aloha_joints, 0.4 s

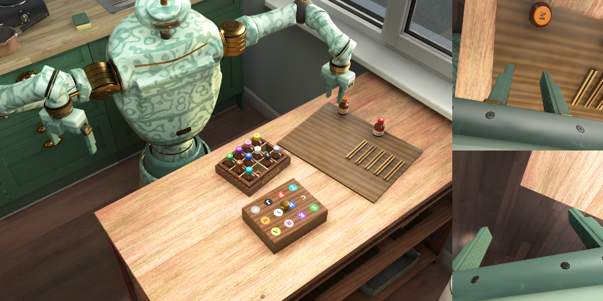R joints 163 78 -113 115 -133 160 -161, 362 -392 329, -1 1 -100, 74 67 0, 110. L joints 98 99 -82 112 129 -113 -23, 370 514 127, -1 -1 -100, 96 28 -1, 38. Torso joints 222. Base. Camera 1412 -433 1237, -64 31 -71, 47 88 -4
[1.711, 1.723, -1.436, 1.956, 2.253, -1.965, -0.404, 0.34, 2.850, 1.357, -1.964, 2.008, -2.313, 2.800, -2.810, 1.00, 0.222, 0.000, 0.000, 0.000]

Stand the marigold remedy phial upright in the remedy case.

[1.779, 1.783, -1.526, 1.798, 2.216, -1.948, -0.634, 0.34, 2.849, 1.357, -1.964, 2.008, -2.313, 2.799, -2.810, 1.00, 0.222, 0.000, 0.000, 0.000]
